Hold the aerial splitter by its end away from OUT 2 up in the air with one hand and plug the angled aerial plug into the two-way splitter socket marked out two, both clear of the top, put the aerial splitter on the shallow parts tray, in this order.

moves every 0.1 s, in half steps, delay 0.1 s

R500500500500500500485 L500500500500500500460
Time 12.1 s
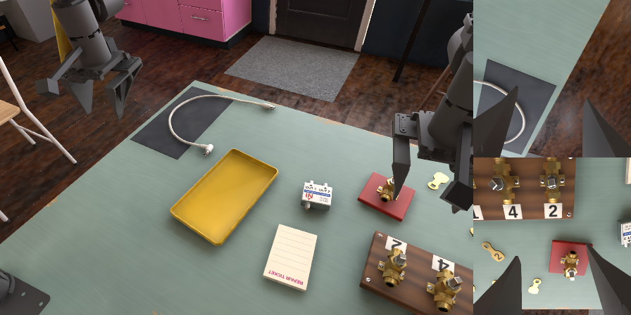C547 R564588315500600500408500538075 L426587372500600500408500538075

R490502506500506500500 L510502503500506500460
R474506515500514500500 L523504504500514500460
R456510526500524500500 L539508506500526500479
R443510535500532500500 L554512507500534500500
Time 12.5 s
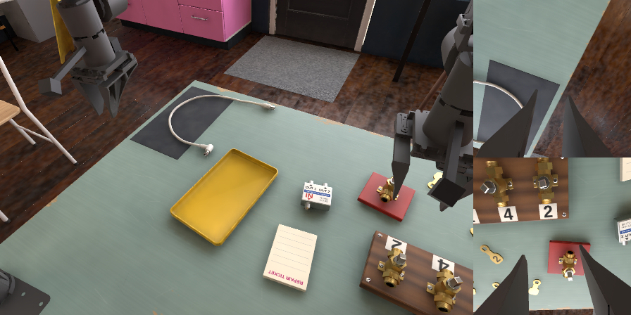C547 R559589318499600500412499547060 L430587373501600500411501546026

R440512539500538500500 L559514509502540499500
R438512539500540500500 L559514509504542499500
R440514539500540500500 L557514508504542499500
R442512538499540498500 L555514508504542499500
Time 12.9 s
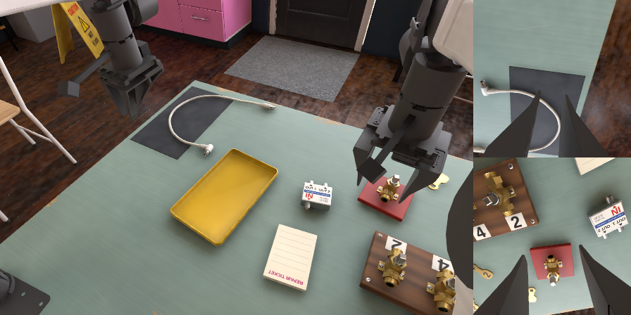C547 R549590324499600500423499564060 L439589374501600501424500565026

R445512535499540498500 L551516510504542499500
R446514532500540500500 L549516509506542498500
R452516530500540500500 L547514510506542500500
R458516529500540500500 L544514508504542500500
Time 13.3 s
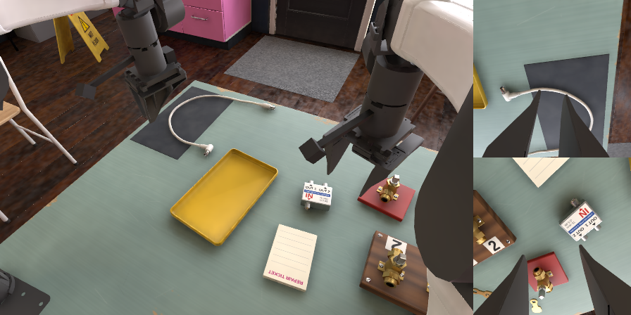C547 R538593331500600500444500583060 L450592376503600503447499585026

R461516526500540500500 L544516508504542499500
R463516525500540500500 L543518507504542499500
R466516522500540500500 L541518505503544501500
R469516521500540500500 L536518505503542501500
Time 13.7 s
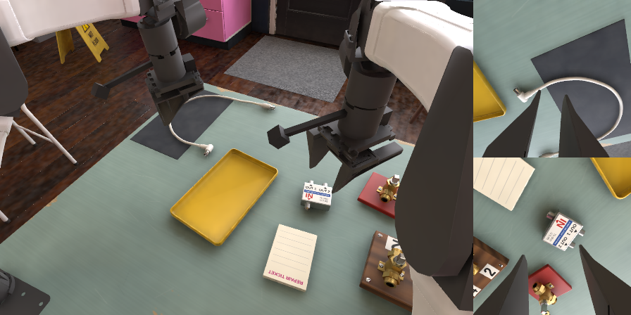C547 R531596335499600500465499594060 L457595377504600504468497595026

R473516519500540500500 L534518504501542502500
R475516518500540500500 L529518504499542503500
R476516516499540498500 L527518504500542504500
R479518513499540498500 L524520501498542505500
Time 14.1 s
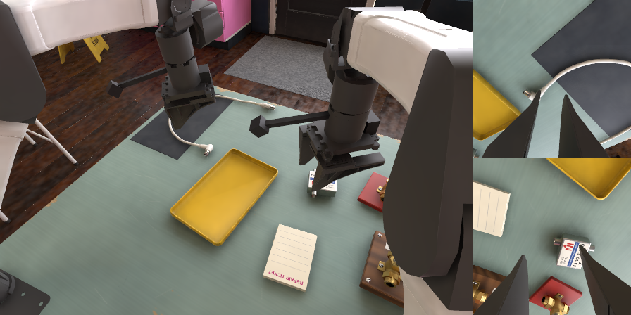C547 R526599339500600500493500600060 L463599378503600503499497600026

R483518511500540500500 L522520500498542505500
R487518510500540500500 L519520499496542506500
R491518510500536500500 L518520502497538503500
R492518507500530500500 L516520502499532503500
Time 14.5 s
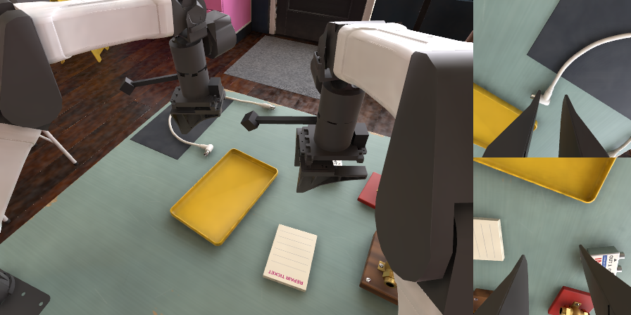C547 R523602340500600500515500599060 L467602378501600501522499597026

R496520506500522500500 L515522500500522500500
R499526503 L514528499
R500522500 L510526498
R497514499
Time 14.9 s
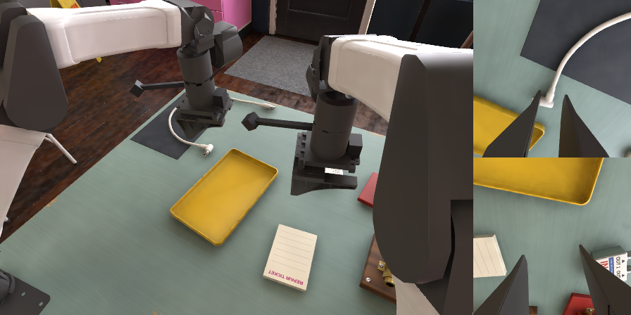C547 R522606341500600500527500596060 L470607378501600500534499594026

hold
hold
R501502504
R509500518
R516498535500498500500
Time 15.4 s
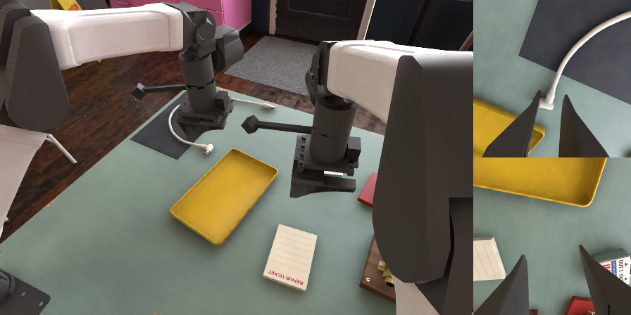C547 R523607341500600500528500596060 L470607378501600500534499594026

R526496550500496500500
R532496560500494500500
R533498558
R531502550500494500500
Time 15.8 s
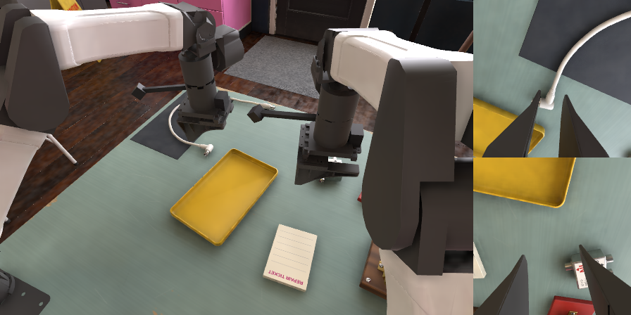C547 R527606350500600500526500597060 L470607378501600500534499594026

R524506534
R515508522498496501500
R509506512
hold
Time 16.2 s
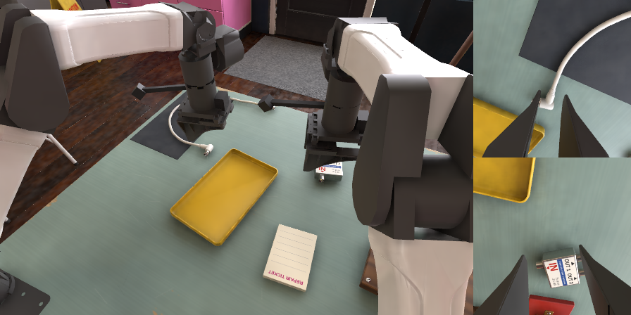C547 R531607357500600500523500597060 L470607378501600500534499594026

hold
hold
R505514496501500504500 L507516502502508506500
R509528494501500508500 L514532503504514509500
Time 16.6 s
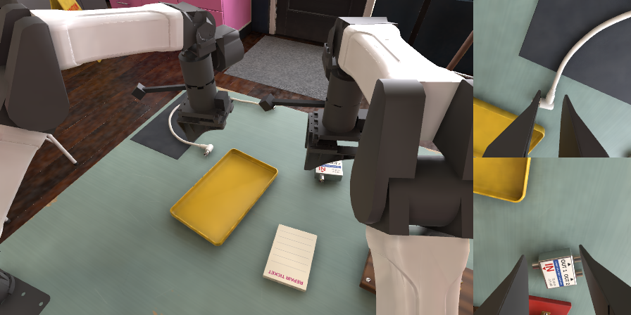C547 R532607358500600500523500597060 L470607378501600500534499594026

R511536496 L518540502503514507500
R510536498 L515538500501508504500
R508528499501500502500 L510532498501504502500
R504518499 L506524498
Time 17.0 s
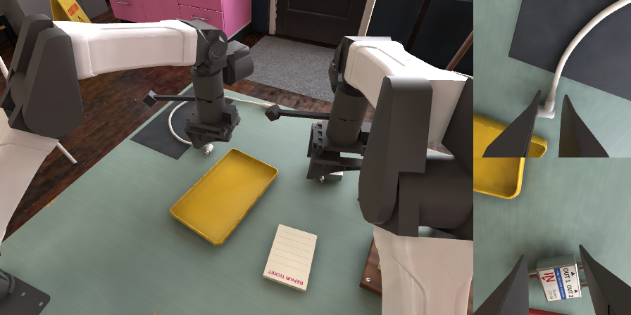C547 R534614357497600500523501597060 L473614378497600502541500591026

R502508499 L504514499
hold
hold
hold
R500500500501498502460 L500504500500500500474
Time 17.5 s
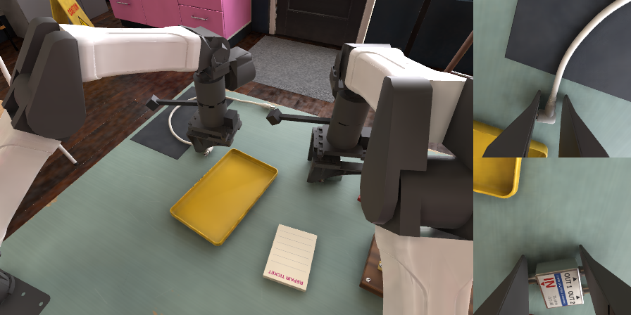C547 R534616357496600500523501597060 L473616377496600502541500591026

R500500500501498502460
R500498500500500500460 L503504503
R500498500500500500490
R500488500500500500490 L506490504
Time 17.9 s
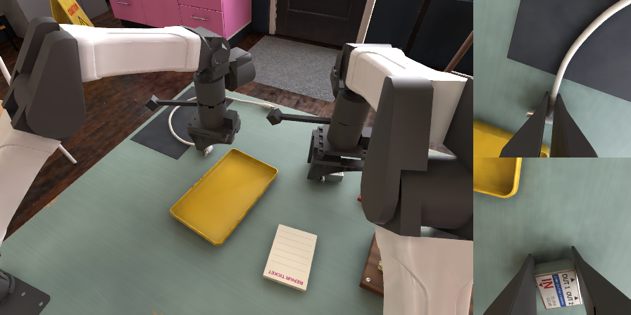C547 R534616357496600500523501597044 L473616377496600501541500591009

R494472500500500500490 L509466505502502495500
R487454501504498505500 L516444509501502487500
R478442504510496513500 L525438509501504474500
R469434508513492521500 L536438514499504464500
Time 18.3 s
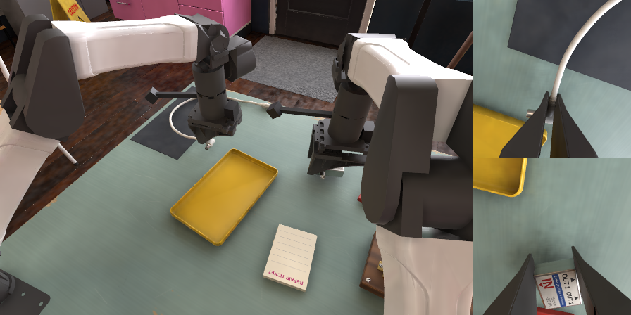C547 R533610357494600502522500598044 L475609378501600502542498591009

R461432511516490524500 L540440519498504458500
R459434510517490526500 L543442522498506456500
R456436509517490526500 L547442522500506455500
R450438509517490528500 L550444523500506455500
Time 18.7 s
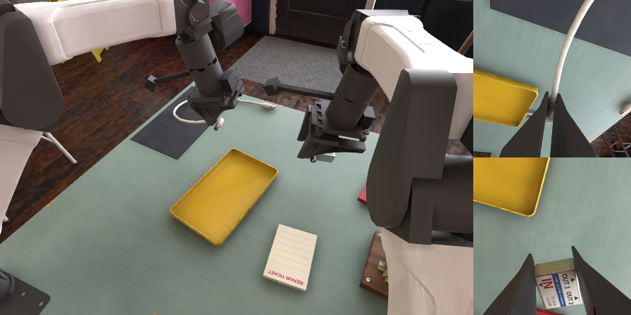C547 R524597359476596511516493598044 L483597382531595500542486590009

R450442509517490526500 L550448523500504457500
R448444510517490526500 L549452521500506457500
R447446508517490526500 L547454522500506457500
R448448510517490528500 L547456522500506455500
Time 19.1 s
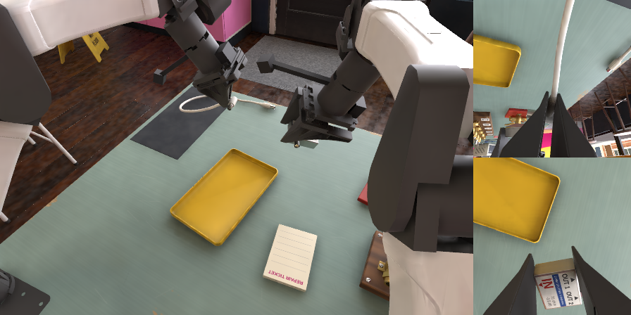C547 R515587360460590519512485598044 L492589386556583498539476589009

R451450511517490528500 L547460520500506455500
R453454512517490528500 L545462517500506455500
R457458511517490528500 L543464515500506455500
R461460509519490527500 L538466515500506457500
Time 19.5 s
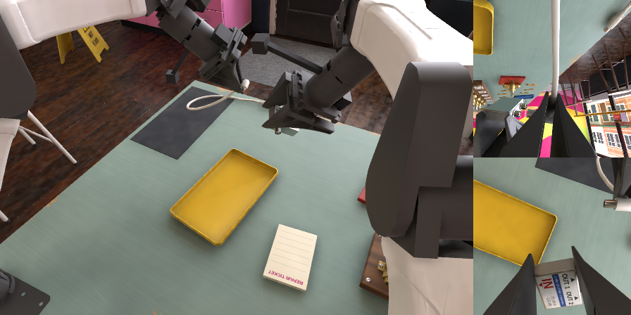C547 R507579362444579524510477597044 L500582389577564495534466588009

R463462510519490527500 L534468515501504454500
R468464511519490527500 L530472512501504454500
R472470511517490528500 L524474508501506454500
R478474509517490528500 L520478503500506455500
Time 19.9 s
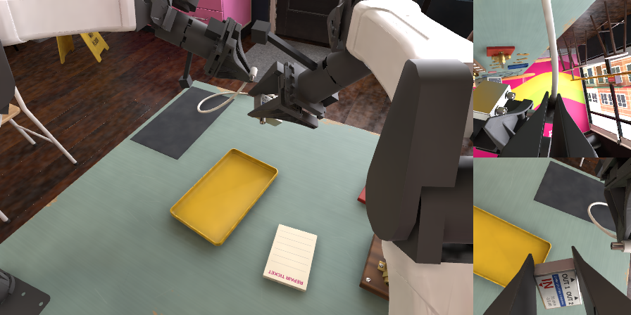C547 R501574364432568528509469595044 L505578391590543494526459588009

R480476510517488528500 L517482500500506455500
R482480509517488528500 L514484499500506455500
R486482508517490528500 L509486496500506457500
R490486506517490526500 L506488493499506460500
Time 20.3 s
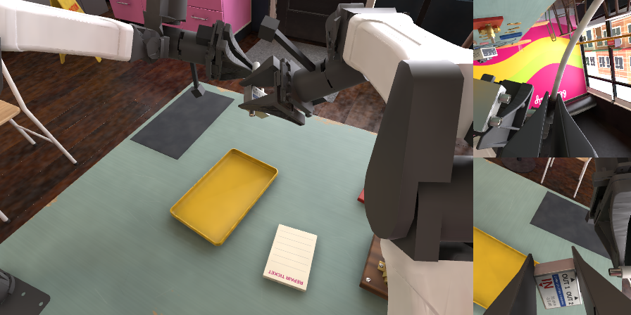C547 R498570366420552529508461592044 L508576392598517491516454587009

R493488505515492522500 L502494493499506464500
R496488506512494519500 L500496494499506470500
R498492505508496514500 L499498492501504480500
R499492503506496509500 L499498492502504488500
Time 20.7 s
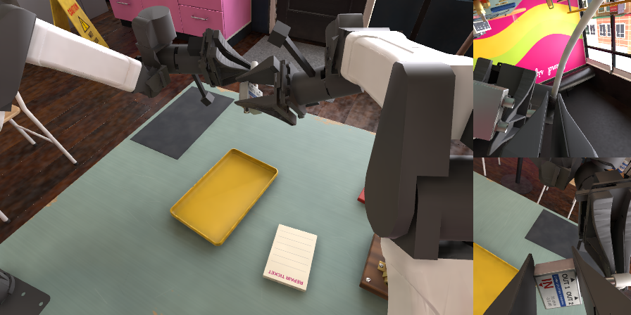C547 R497569367413539529510455589044 L509575391599495488508452587009

hold
L500500496501502497500
R500496500
hold
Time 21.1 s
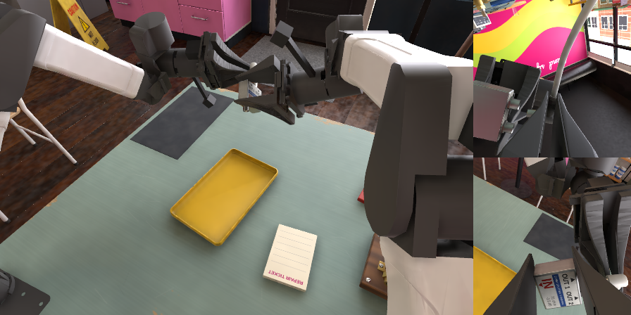C547 R497569367412537529510454588044 L509575390599492487507451587009

R500496500
hold
hold
hold
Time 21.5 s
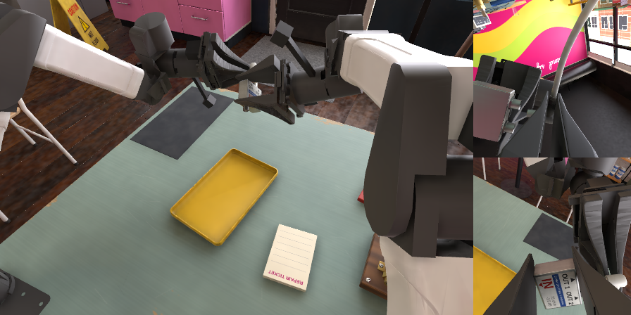C547 R497569367412537529510454588044 L509575390599492487507451587009

hold
hold
hold
hold
